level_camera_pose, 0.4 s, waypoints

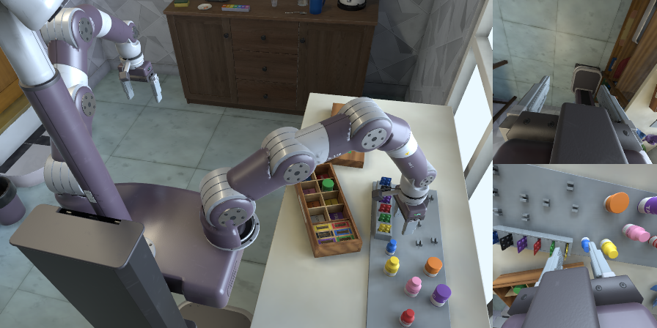R 394 920 625, 7 100 2, 10 1 -99, 52. L -391 707 1024, 0 100 0, 97 0 -26, 94. Base. Camera 1045, -5 72 69, 100 7 0
R598730406507600502510501401052 L402677506500600500597500474094 B500500500

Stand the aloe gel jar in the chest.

R617735383511599502509501400052
